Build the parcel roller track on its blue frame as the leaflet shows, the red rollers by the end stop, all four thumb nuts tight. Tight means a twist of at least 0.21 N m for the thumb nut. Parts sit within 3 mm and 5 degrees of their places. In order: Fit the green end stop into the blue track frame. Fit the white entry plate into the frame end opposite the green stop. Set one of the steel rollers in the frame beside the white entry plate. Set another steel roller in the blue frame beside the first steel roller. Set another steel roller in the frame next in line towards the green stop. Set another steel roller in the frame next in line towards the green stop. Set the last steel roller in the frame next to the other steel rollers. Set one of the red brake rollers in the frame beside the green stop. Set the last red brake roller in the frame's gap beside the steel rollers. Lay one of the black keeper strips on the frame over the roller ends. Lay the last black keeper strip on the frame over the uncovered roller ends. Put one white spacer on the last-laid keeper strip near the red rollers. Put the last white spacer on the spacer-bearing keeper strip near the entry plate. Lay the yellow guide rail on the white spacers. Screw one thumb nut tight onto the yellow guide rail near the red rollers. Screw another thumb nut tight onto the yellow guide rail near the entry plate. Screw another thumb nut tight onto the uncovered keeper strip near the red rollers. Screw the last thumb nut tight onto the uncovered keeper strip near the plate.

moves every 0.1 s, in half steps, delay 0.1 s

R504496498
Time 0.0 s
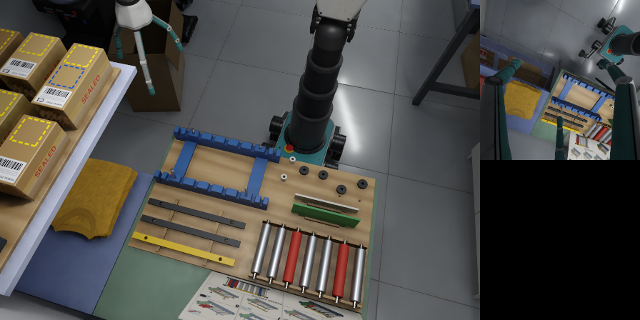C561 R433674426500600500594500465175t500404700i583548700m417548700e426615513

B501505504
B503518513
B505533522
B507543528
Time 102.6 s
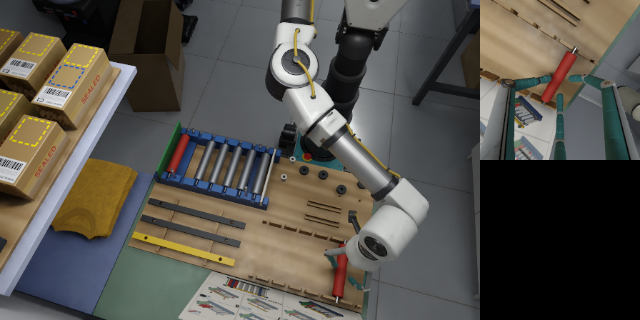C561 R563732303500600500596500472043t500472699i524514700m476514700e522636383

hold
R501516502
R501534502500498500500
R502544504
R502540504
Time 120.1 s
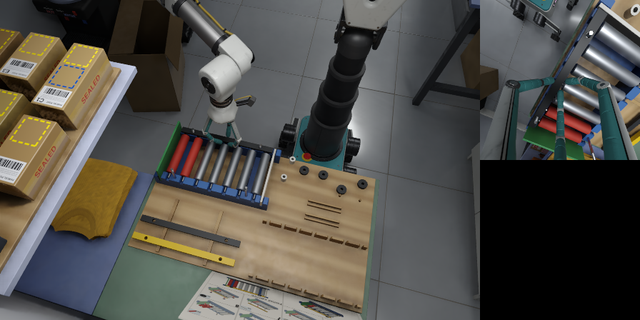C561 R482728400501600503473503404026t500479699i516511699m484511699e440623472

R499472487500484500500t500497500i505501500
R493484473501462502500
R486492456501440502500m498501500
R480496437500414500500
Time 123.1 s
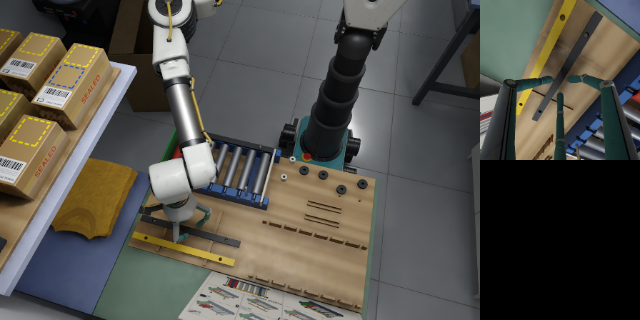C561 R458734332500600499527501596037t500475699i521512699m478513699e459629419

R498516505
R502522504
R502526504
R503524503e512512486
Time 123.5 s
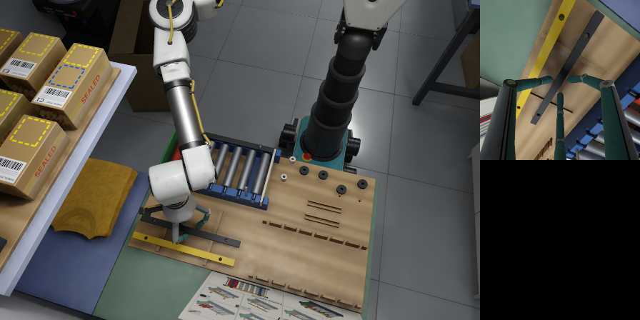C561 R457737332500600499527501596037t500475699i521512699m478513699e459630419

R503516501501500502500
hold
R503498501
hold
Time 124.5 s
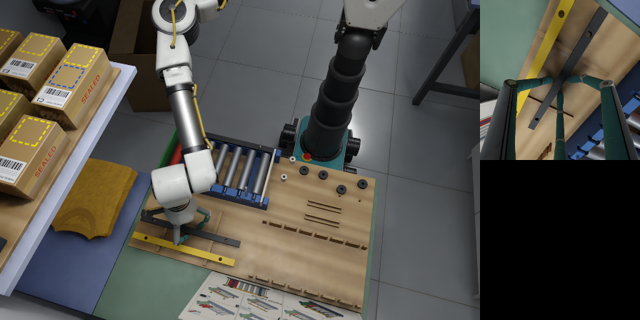C561 R457740332500600500527500596034t500477699i520512699m480512699e460631418

Rt500504500i497498500m503498500
Rt500504500i497498500
R503494501t500499500i497498500
R503484501t500503499i497498499m503498499
R503472503t500505498i496497498m505497498
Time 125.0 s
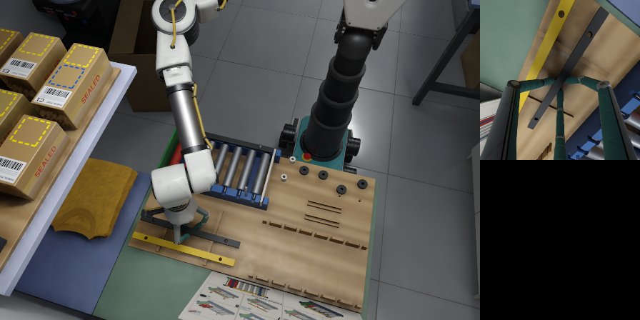C561 R457740332500600500527500596025t500481700i517510699m485509699e460631418

R506456510t500507498i496498498m505497498
R511446521m504496499
R521442541t500505499i497497500
R533440558i498497500
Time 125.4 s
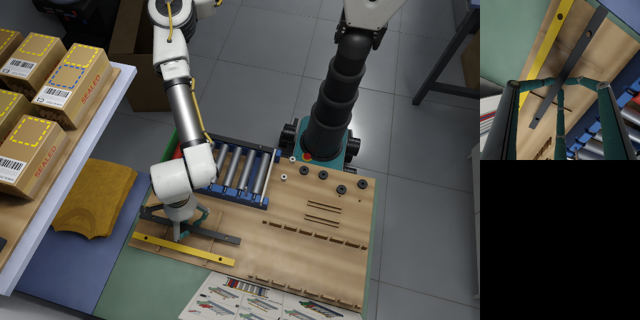C561 R458735333500600500527501596021t500482699i514509698m487509698e458628420

R542442580
R549442592e453466580
R549444592e459468578
R545444583e467472568
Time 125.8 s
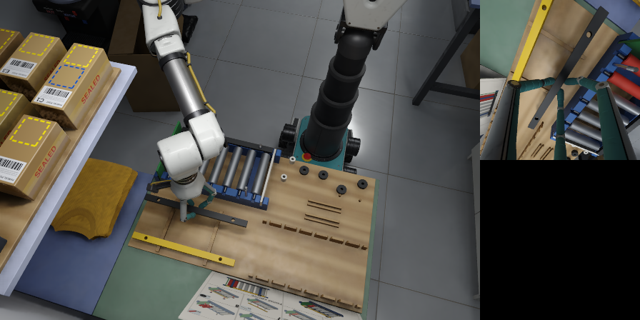C561 R463725344499600499527501596020t500481699i513509699m488509699e450623432

R534446562e476476553
R523450540i499496499m501496499
R514464522
hold
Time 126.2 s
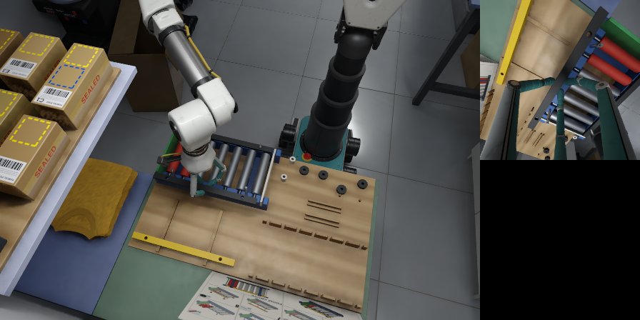C561 R469717356499600499527501596020t500481699i513509699m488509699e445618442

hold
R503496501502500499500
hold
hold
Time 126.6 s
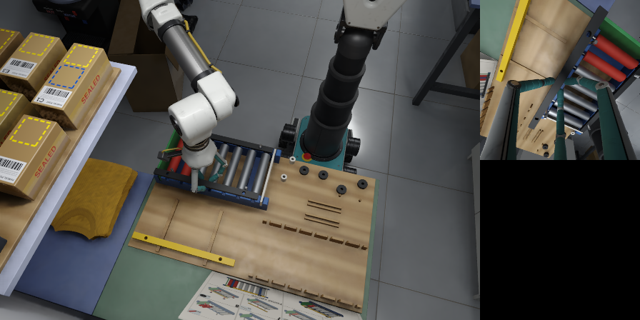C561 R470715357500600500527500596020t500481699i514508699m488509699e445617443

hold
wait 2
R505498511
R508496518497500499500
R509496527
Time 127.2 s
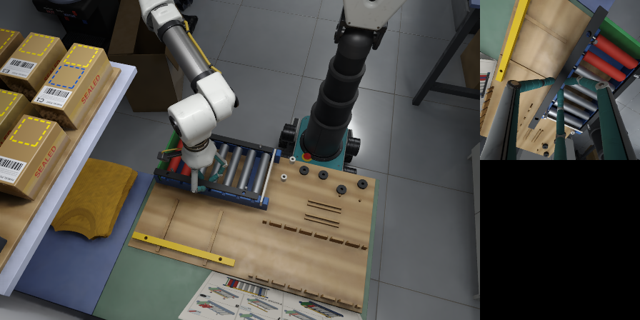C561 R470715357500600500527500596020t500481699i514508699m488509699e445617443

R510496528i500497500m500495499
R507498523
R507498517
R505500511
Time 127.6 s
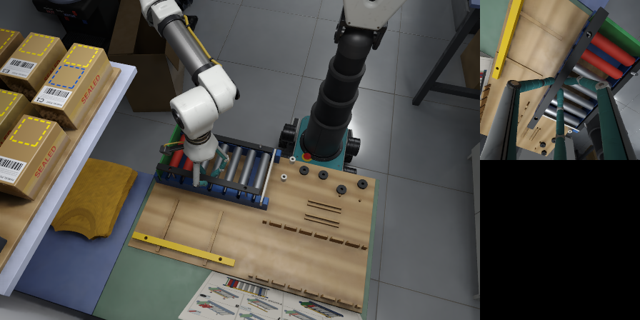C561 R471715361501600499527501596021t500481699i514509699m487508699e444617447

hold
R503502503
R503504501
R503508501
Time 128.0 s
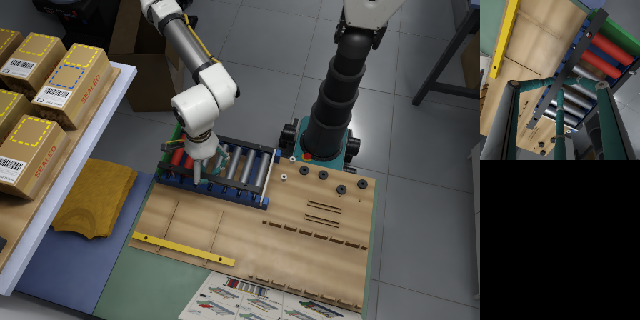C561 R471715363501600499527501596021t500481699i514509699m487508699e443617448

R503508501
hold
hold
R503504501
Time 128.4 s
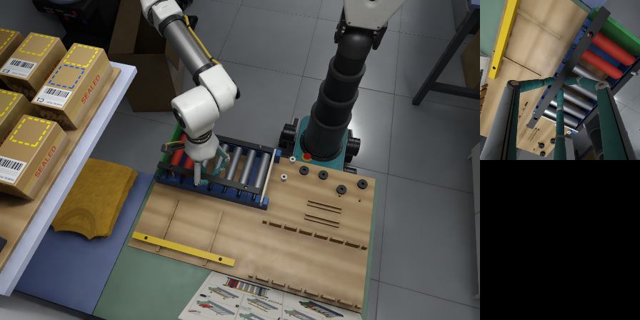C561 R471716362501600499527501596020t500481699i514509699m487508698e443618447

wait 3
R503496503
R503490503
R503486501
R502484499
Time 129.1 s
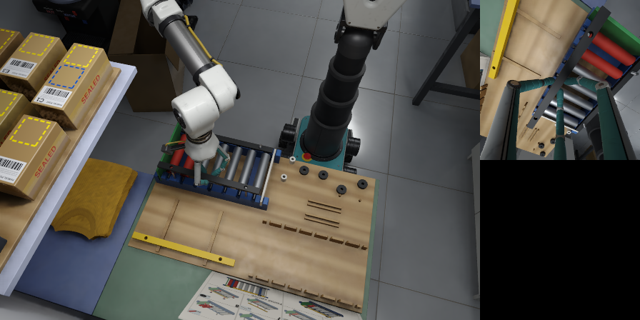C561 R472716363501600499527501596021t500481699i514509699m487508698e443618447

R500488494
R498492486
R497496477i500496499m500497500
R496496476501500502500
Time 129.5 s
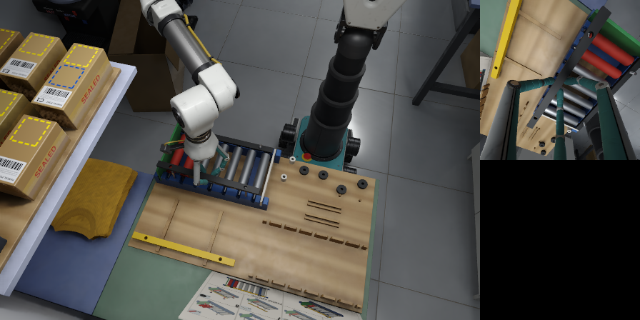C561 R471714362501600499527501596021t500481699i514509699m487508698e444617447

R496496480
R496496486
R499496492
hold
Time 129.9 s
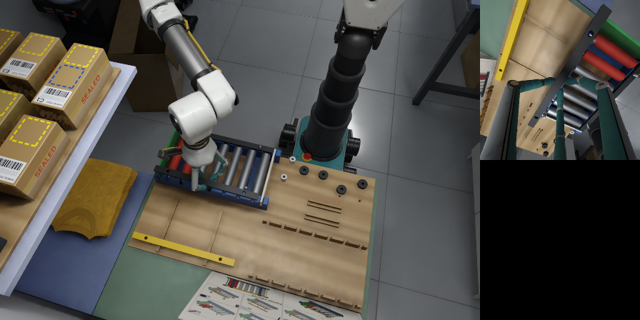C561 R470714358500600500527500596021t500481699i514508699m487508699e445618443

hold
hold
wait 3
R505496511499500498500
R506496519498498496500
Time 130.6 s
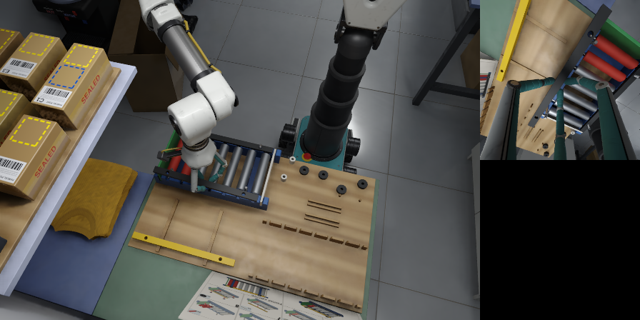C561 R470714357500600499527501596021t500481699i514508699m487508699e445618443

R509496527498498494500
R510498528500498494500
R508498525
R505498517500498496500
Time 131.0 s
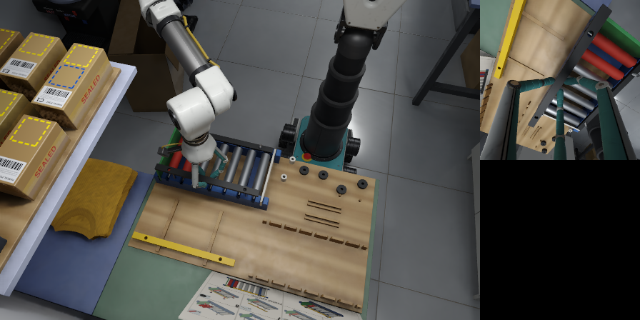C561 R471714360503600499526501596021t500481699i514508699m487508699e444618447

R506498510
R504500505
R503504503
R503510501e500500500
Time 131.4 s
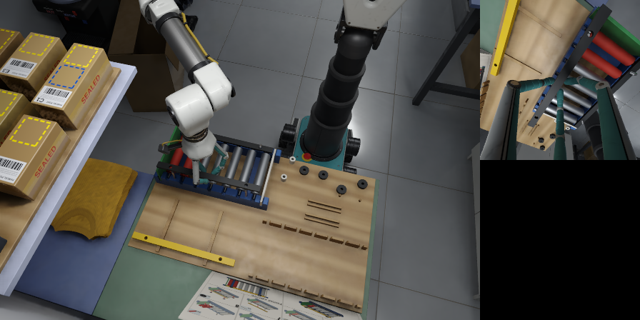C561 R472714363505600499526500597021t500481699i514508699m487508699e443618449

R503510501e500498500
R503510501
hold
hold
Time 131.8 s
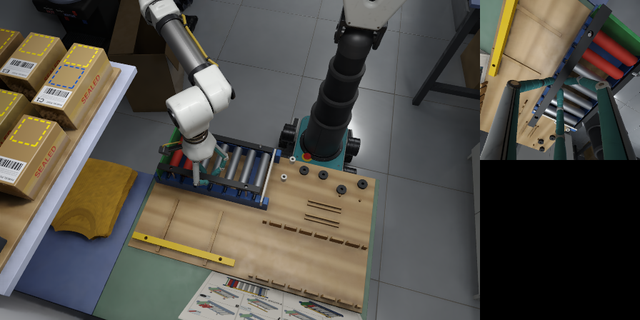C561 R471716363505600499526500597021t500481699i514508699m487508699e443618448

hold
hold
R503504501
R503512501
R503524501
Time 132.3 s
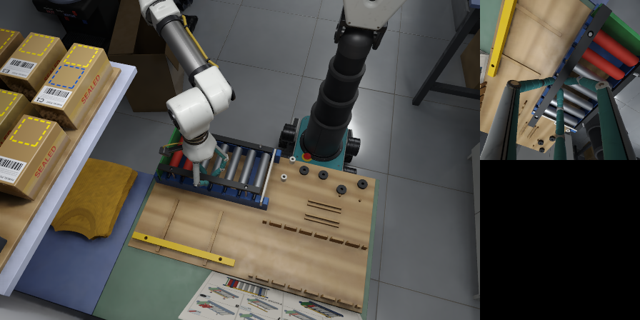C561 R471718363505600499526500597021t500481699i514508699m487508699e443618448

R503530501
R503532501
R501532502
R502534504498500501500
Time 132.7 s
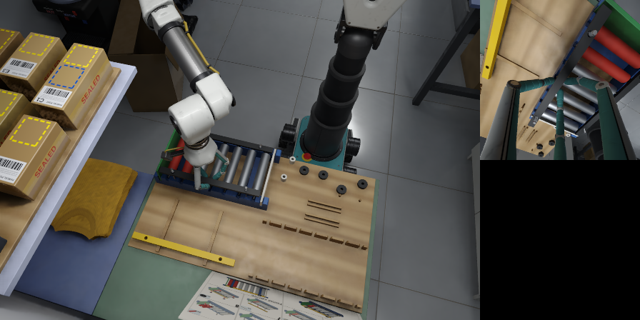C561 R472723363505600499526500597021t500481699i514508699m487508699e444620447

R502532504
R503526503
R503516501
hold
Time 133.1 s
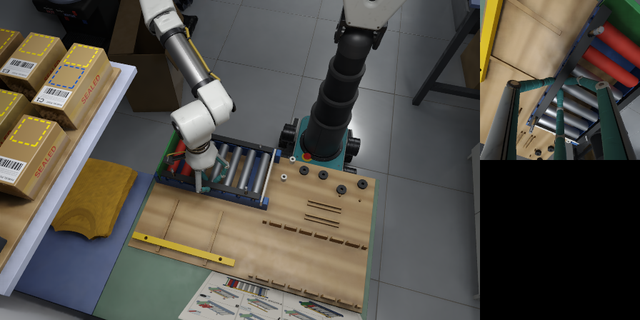C561 R471728363505600498525500597021t500481699i514508699m487508699e444622446

R503502501
hold
hold
Rt500506498i501497500m502496499
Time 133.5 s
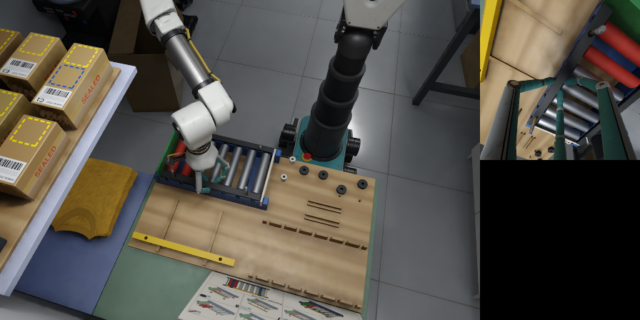C561 R472729363505600498526500597021t500481699i514508698m487508699e444623446

Rt500504499i500498500m501497499
Rt500501500i500499500m500499500
R501500502500502500500t500499500i501500500m499500500
Rt500499500i502501500m498501500
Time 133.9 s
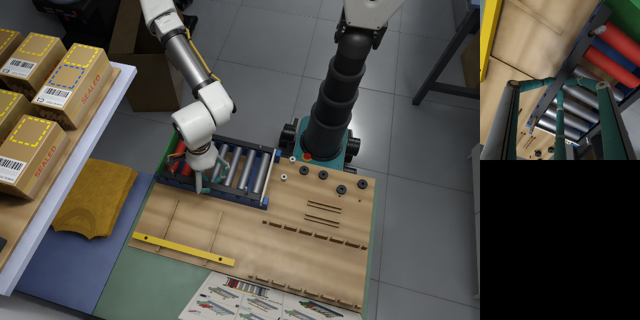C561 R472729363504600498526501597022t500480700i514509698m486508699e444623446

R503496501t500498500m498501500
R503484501t500498500i504502501m497501500
R505472502500502500500t500497500i505502501m497501500
R510466502500504500500t500499500m496502500
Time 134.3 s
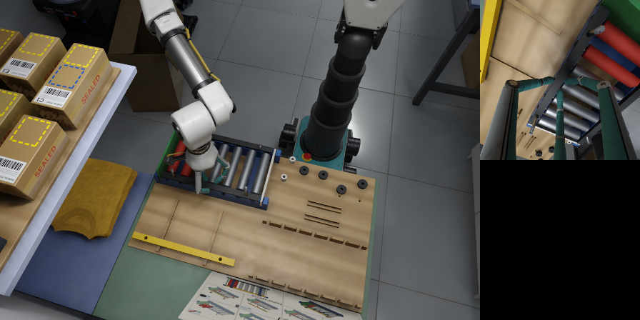C561 R471728363505600498526500596027t500478700i516510698m484509699e444623446

R522470506501508502500
R545480510501518502500i502501501
R571490514501528502500e502498490
R601496519501540502500e507504480
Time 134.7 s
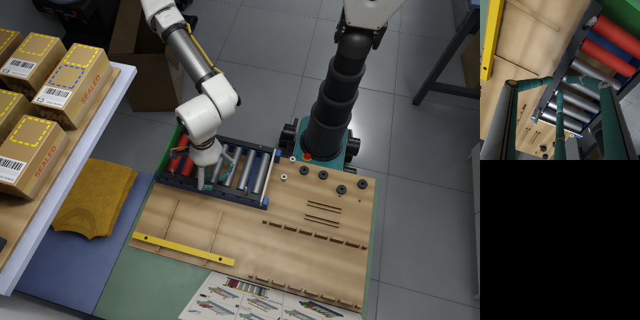C561 R476724363504600498533500594032t500477700i519511699m481511699e444621447

R621496521501548502500e511510469
R635498524503554501500e514514462
R641500526503556501500m499500500
R643500527503558501500
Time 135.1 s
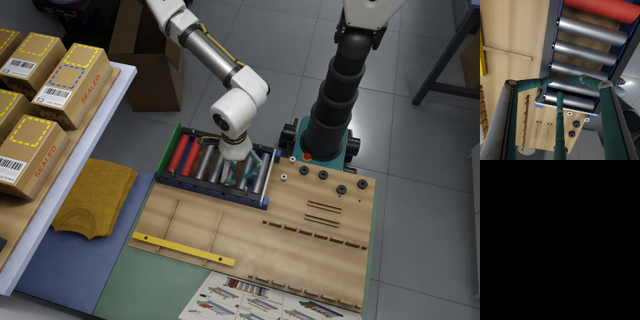C561 R495724367502600498557500582033t500477700i520511699m480511699e446622442

R641500526503558501500
R631502524503554501500
R613508522503546501500
R587522516501534502500
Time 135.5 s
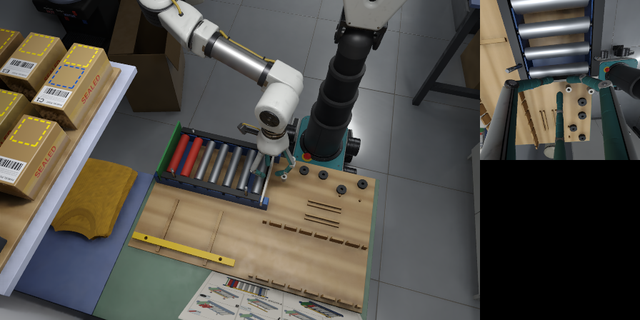C561 R517724371501600499580500560033t500477700i520511699m480511699e451627432

R559538512500524500500
R534546508500514500500
R515542505
R505528502
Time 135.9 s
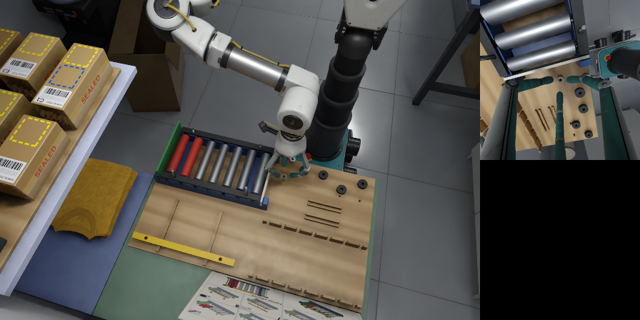C561 R527731373500600500588500548033t500477700i520511699m480511699e456633426

hold
hold
hold
hold
hold
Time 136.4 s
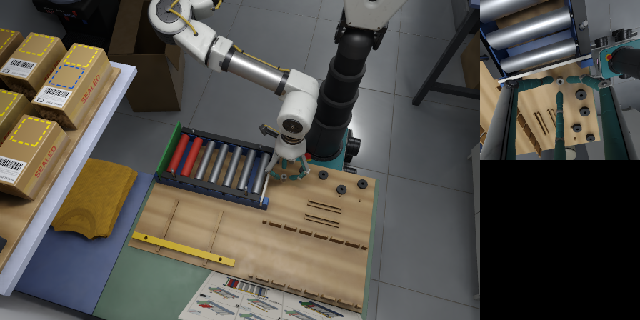C561 R527733373500600500588500548033t500477700i520511699m480511699e456635425

hold
R503514501
R503528501502500499500e502506499
R503538503
R503534501
hold
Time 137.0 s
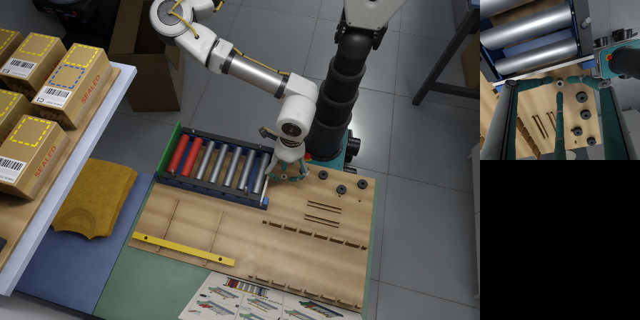C561 R527737373500600500588499548033t500477700i520511699m480511699e457637425

R503510501
hold
hold
hold
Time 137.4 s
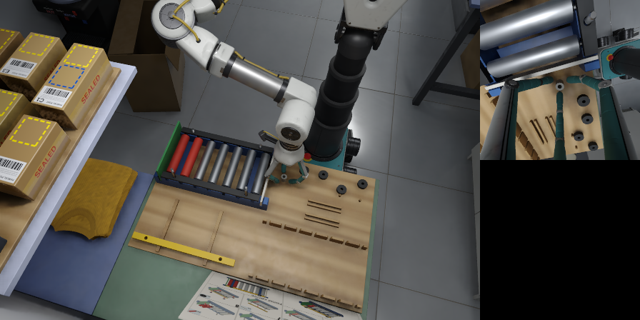C561 R527740373501600500588499548033t500477700i520511699m480511699e458638425

Rt500503500i498499500m502499500
Rt500509500i493496500m507497500
Rt500511500i490494500m510495500
Rt500505500i496497500
Rt500503500i496498500m504498500
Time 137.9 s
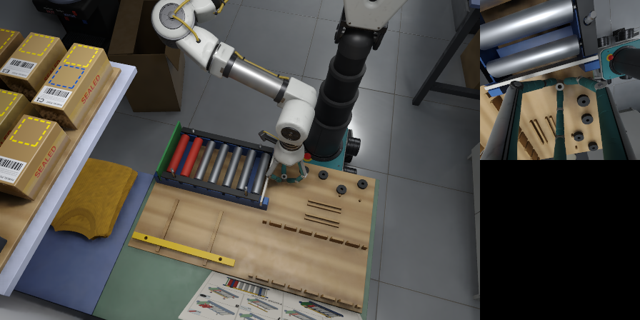C561 R527740373501600500588499548016t500487700i513507700m487508699e458638425

Rt500504499i496498499m502498499
Rt500510497i489494496m508495497
Rt500514495i483490493m515491494
R503494501i483489492m517490492
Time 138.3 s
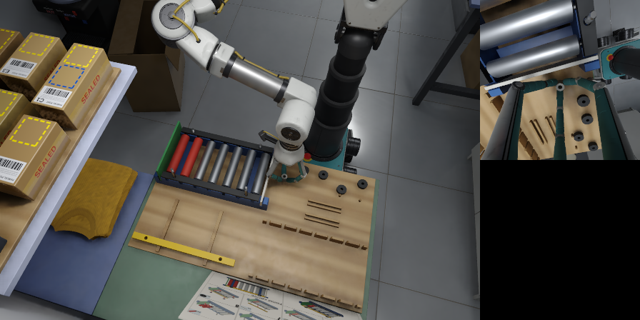C561 R527740373501600500588499548013t500488699i511507699m488507699e458638425

R503482501i484490493
R503464501m518490492
R500442500
R494426500
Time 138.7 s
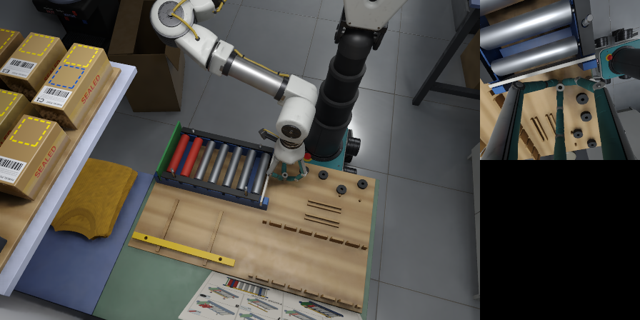C561 R527737373501600500588499548011t500489699i510506699m488507699e457637425

R476426499
R454434498
R420450496
R393462492
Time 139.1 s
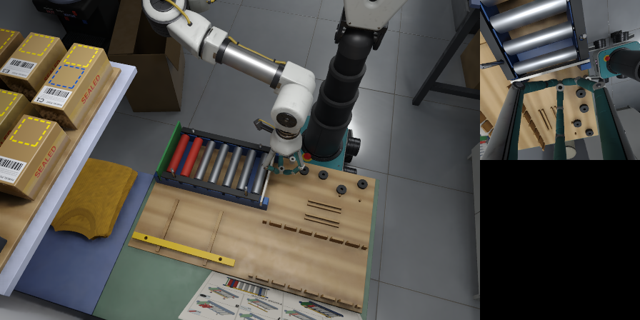C561 R522726373501600500588499548011t500489699i510506699m488507699e454631428

R371470493i484492493m517490493e458460576
R360474491e461464579
R355474491e467468577
R355474489e473472570
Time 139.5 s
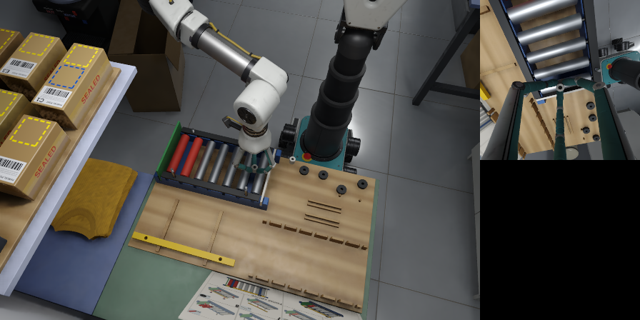C561 R501721371501600500588499548011t500489699i510506699m488507699e447625439

R355474489e478472561
R355474491
R354474491
R355474491
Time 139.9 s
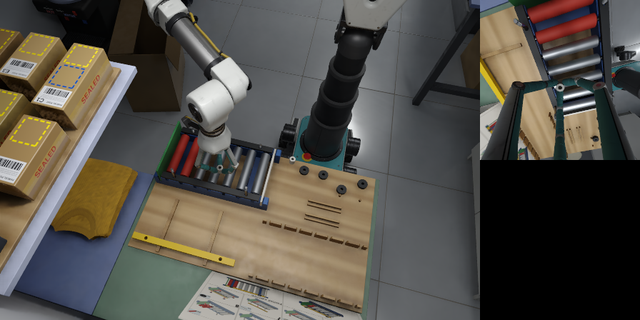C561 R476717369501600500588499548011t500489699i510506699m488507699e443620450

R369478491
R388480492i484493494m517491493
R418486495
R447490498
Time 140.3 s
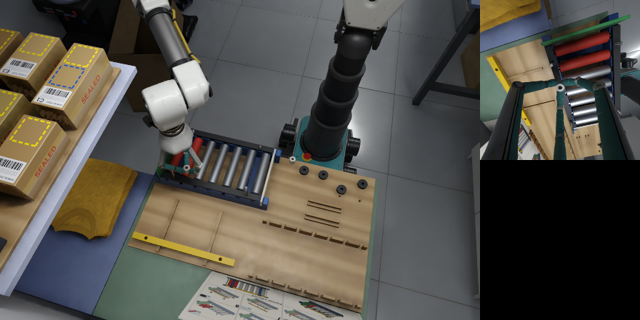C561 R454714367501600501588499548011t500489699i510506699m488507699e441618455

R472494501
R489496500499500503500
hold
hold
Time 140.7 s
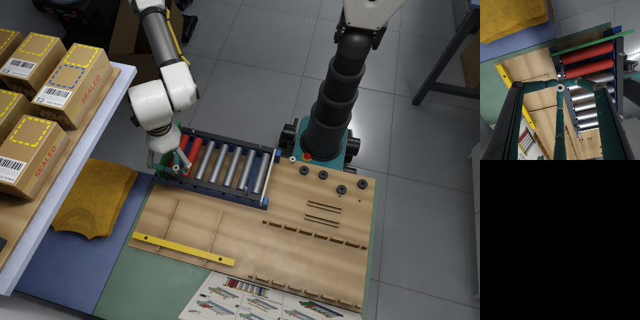C561 R449713367501600500588499548011t500489699i510506699m488507699e441618456

hold
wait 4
R498496505
R490496508
R484496513
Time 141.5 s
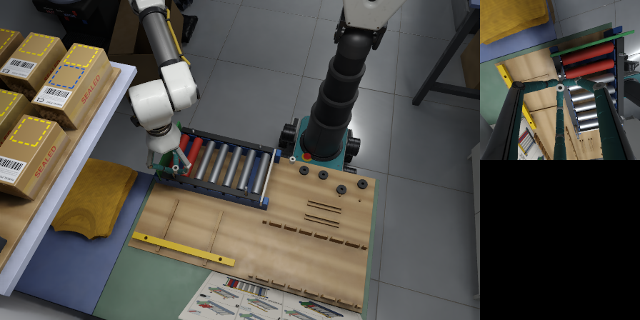C561 R448713367500600500588500548011t500489699i510506699m488507699e441618456

R482498514
R485498511
R490498508
hold
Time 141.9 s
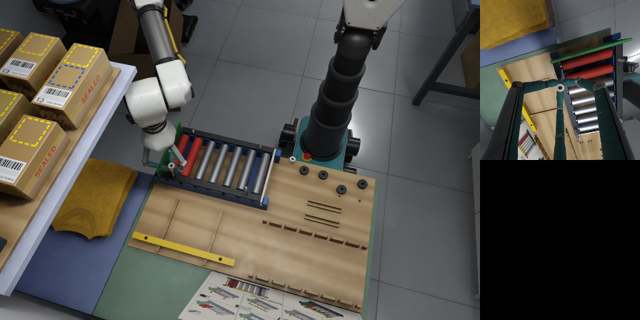C561 R445713368500600500588500548011t500489699i510506699m488507699e441618458

R500500504
R501502502
R503504501t499511496m518491493
R503506501
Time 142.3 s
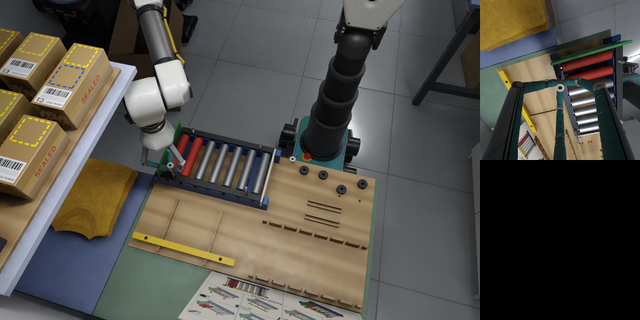C561 R444714369500600500588500548011t500489699i510506699m488507699e441618458

R503506501
R503504501
hold
hold
